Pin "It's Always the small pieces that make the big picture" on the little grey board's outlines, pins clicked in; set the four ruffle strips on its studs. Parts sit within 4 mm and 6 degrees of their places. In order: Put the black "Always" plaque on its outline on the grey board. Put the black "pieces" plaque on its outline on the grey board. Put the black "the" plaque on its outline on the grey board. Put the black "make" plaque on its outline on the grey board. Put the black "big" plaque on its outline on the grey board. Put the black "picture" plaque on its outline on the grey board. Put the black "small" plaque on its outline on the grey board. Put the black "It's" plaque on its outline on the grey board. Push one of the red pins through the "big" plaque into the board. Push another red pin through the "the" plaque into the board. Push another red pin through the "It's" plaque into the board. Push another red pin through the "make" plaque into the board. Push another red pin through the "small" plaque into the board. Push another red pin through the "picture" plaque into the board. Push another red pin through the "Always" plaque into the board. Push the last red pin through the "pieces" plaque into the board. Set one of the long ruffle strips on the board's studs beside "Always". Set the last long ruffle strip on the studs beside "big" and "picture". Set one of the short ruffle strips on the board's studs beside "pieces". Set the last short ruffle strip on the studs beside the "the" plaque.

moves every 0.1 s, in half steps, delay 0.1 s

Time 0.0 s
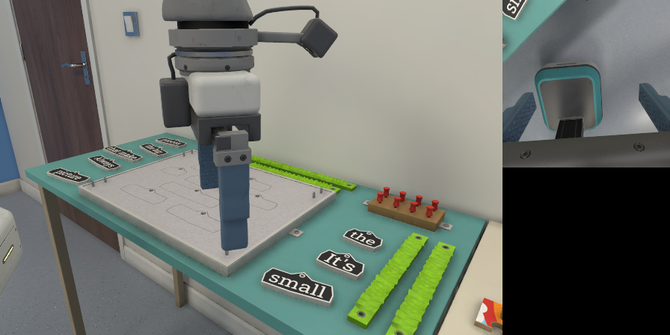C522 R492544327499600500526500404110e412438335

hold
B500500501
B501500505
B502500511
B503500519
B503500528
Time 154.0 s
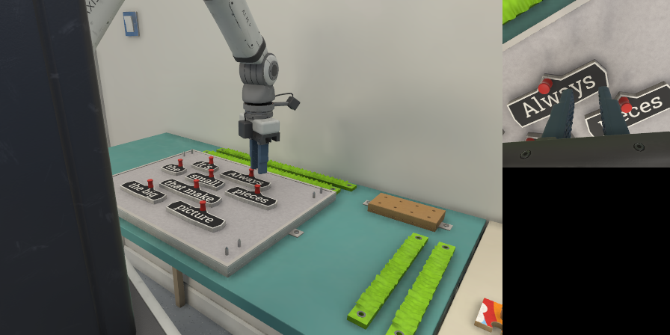C522 R503583454500600499541500409026e467460395

R506500575500568500500
R507500573500568500500
R505502572503566499500
R505506572503568499500
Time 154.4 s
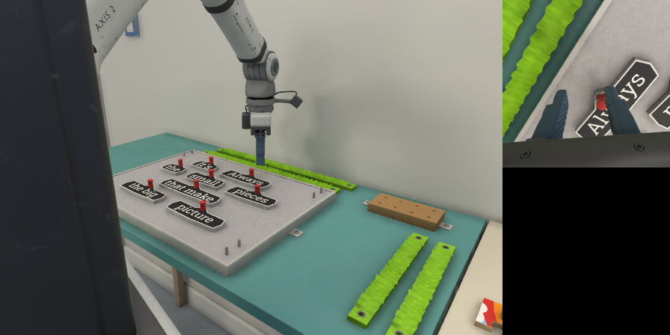C522 R505583470500600499493499400039e468469403

R507512573500568500500
R506520570500564500500
R504528562501556498500
R504530546501542498500
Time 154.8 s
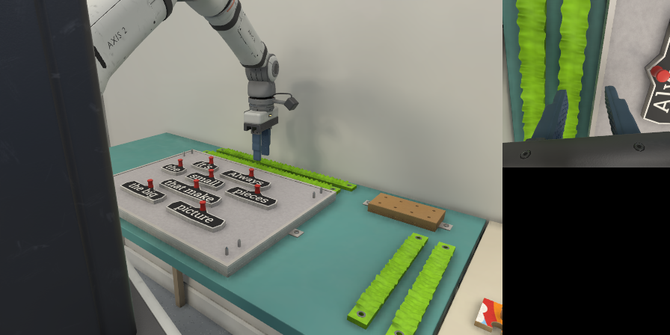C522 R506586485500600499448499415039e469480412

R501530526500522500500
R501524510
R501510503
R500502500503500499500
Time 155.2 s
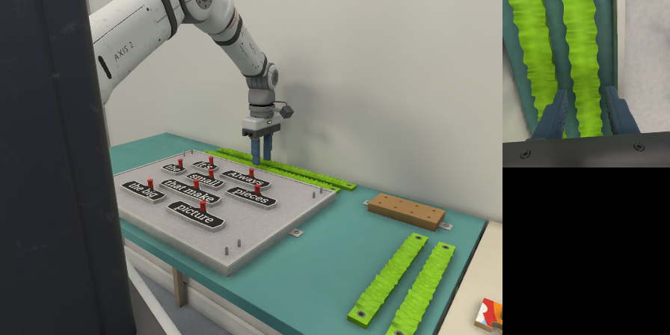C522 R506592490500600499436499423039e470488417

hold
R500500500500500500500
hold
R500500500
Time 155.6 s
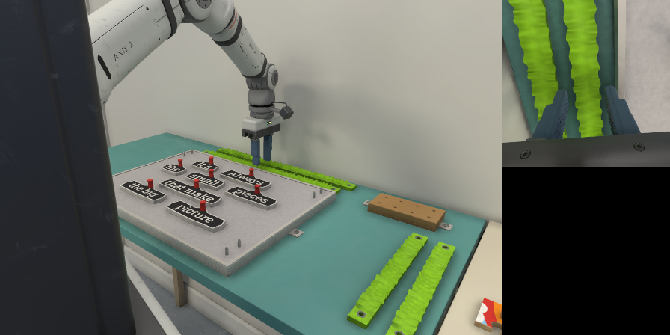C522 R506592490500600499436500423039e470488417

R501504498
R501516498
R501524498
R500522500
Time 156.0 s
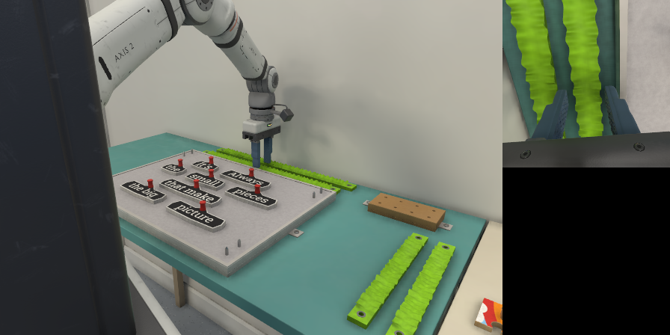C522 R506594490500600499436499423039e470489417

R500516500
R500512500
hold
R498502499
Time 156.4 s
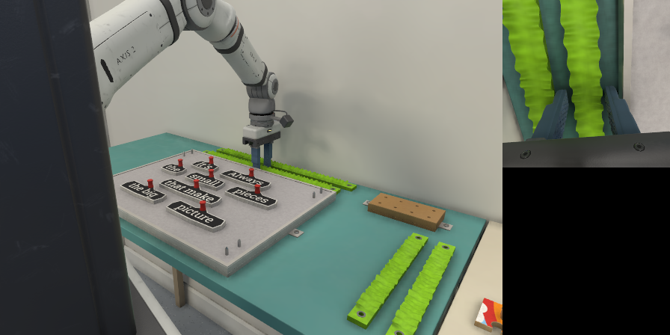C522 R506597490500600499436500423039e471491418

R500500500500500500485
R500500500
hold
hold
hold
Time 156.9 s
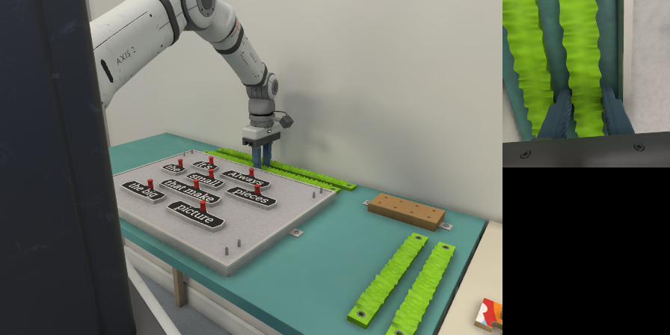C522 R506598489500600499436499423030e471491418

hold
R500496500
R500480500
R498464496
R487448486
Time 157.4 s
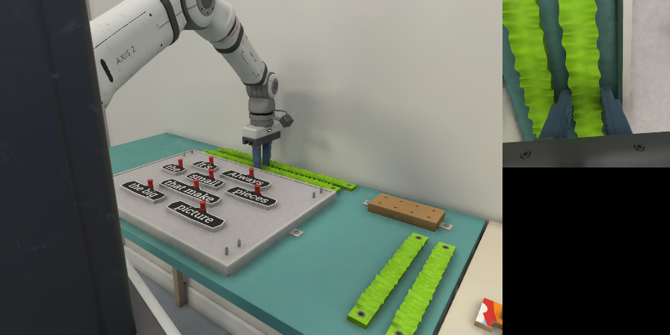C522 R506596490500600499436499423029e471490418

R476444473500498500500
R465460457500496500500
R460486449
R465502460
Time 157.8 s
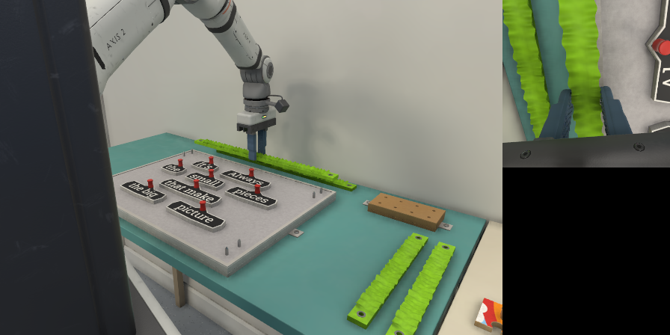C522 R502586484500600500437500422029e467479413

R478506474
R491506488
hold
hold
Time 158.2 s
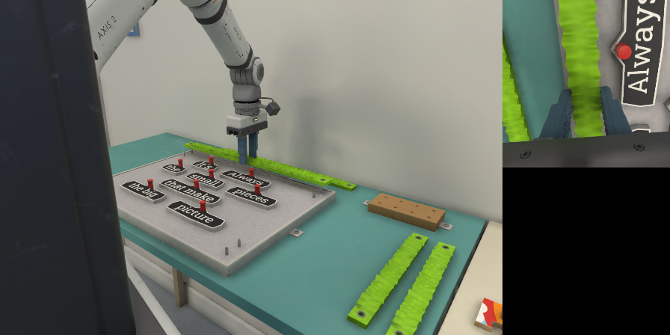C522 R497587478500600500437500422029e464474410

hold
R500502500500502500500
R500506500500504500500
R500510500
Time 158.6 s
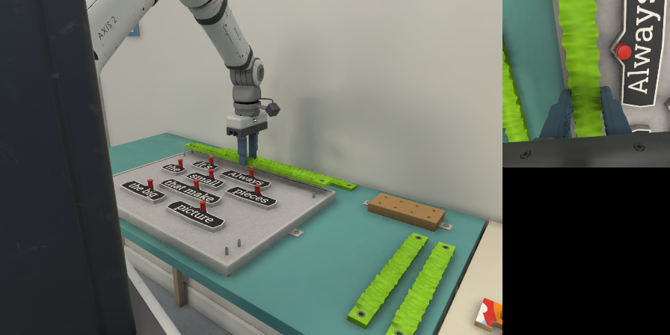C522 R497588478500600499437500423029e465474410

R500512500
R500512500
R500514500
R500512500
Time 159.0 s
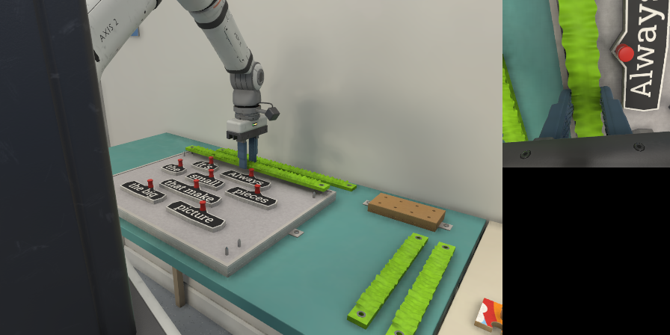C522 R496590478500600499436500423029e465475411

R500512500
R500508500
R500506500
hold
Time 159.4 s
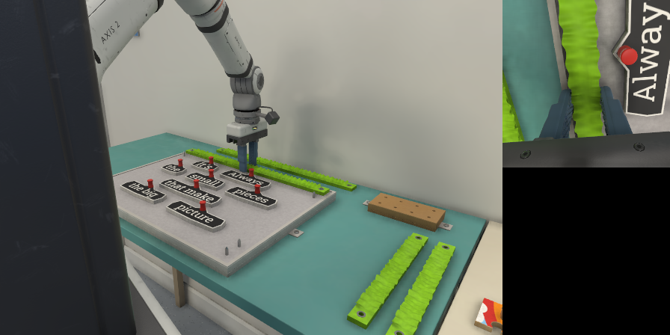C522 R496592478500600499436500423029e465476411

R500502500
hold
hold
R500500500500500500510
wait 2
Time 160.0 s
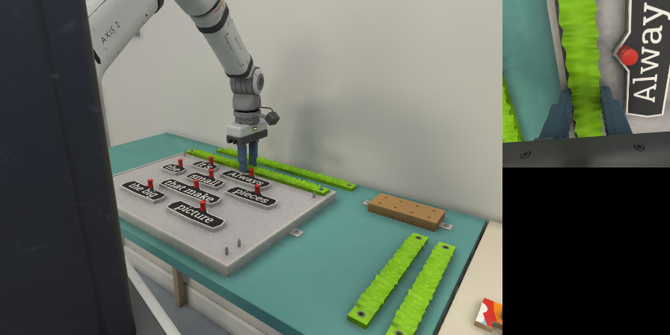C522 R496593478500600499436500423029e465477412

hold
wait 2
R500492500
R500474500
R511460509
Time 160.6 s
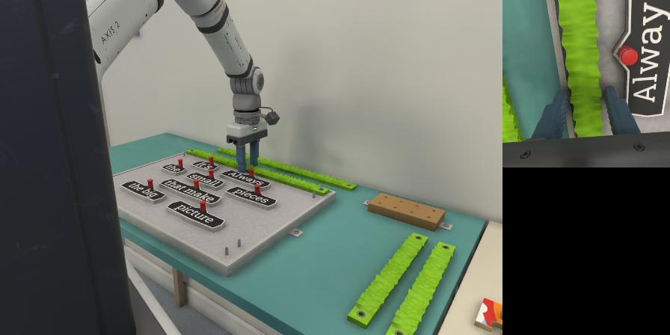C522 R496592478500600499436500423039e465476411

R528452523
R550464538
R568486550500502500500
R570512551500502500540
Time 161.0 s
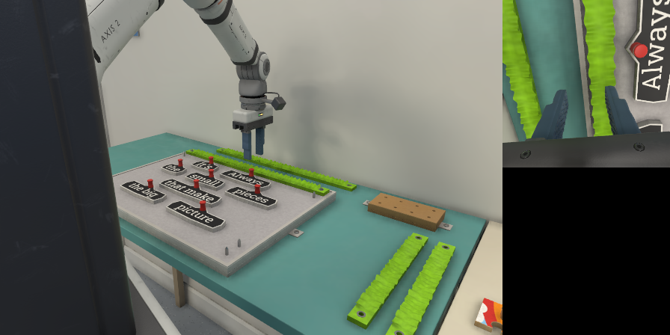C522 R502584482500600499436500423039e467477411

R556534543500500500540
R535540527500500500540
R516536512500500500540
R505522503501500498532
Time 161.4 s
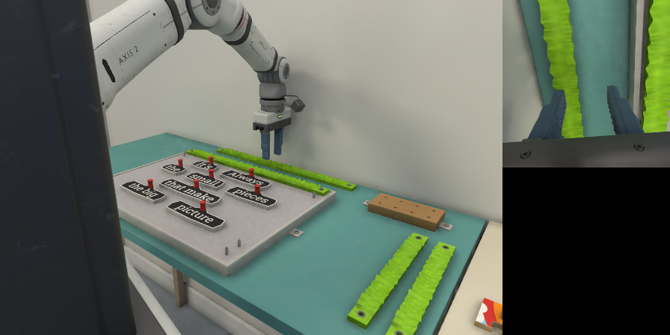C522 R514589491500600499435499424048e474492417

hold
hold
hold
hold
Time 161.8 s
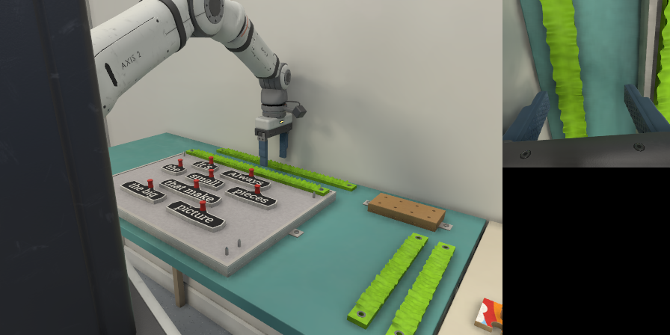C522 R514592492500600499435500424080e474493418

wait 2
R500512500
R500522500
R499526497
R500520500
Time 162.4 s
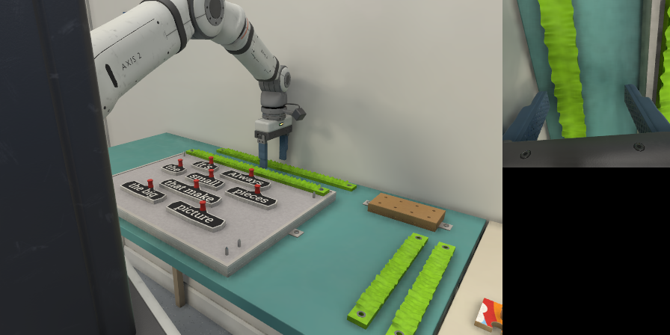C522 R514594492500600499435500424080e474495418

R500514500
R500510500
hold
hold
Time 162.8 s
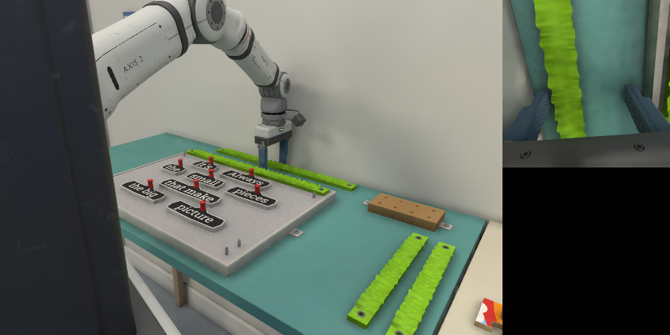C522 R514598492500600499435500424080e475496419

R500500500500500500460
R500500500500500500460
R500500500500500500460
R500498500500500500460
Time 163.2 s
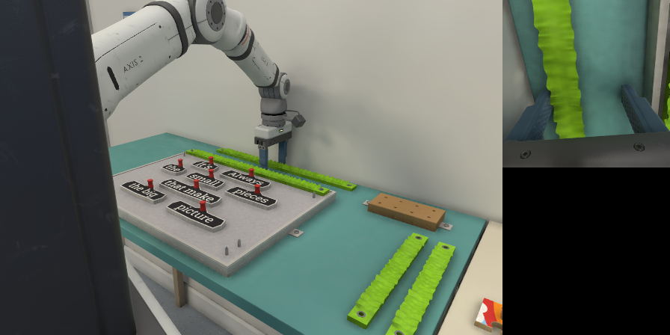C522 R514598491500600499435500424068e475496419

R500498500500500500465
hold
R500500500
hold
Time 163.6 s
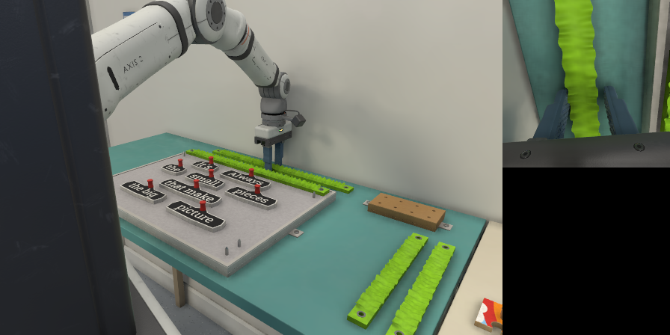C522 R514598492500600499435500424032e475496419

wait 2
R500498500
R498480499
R494460494
R478442474
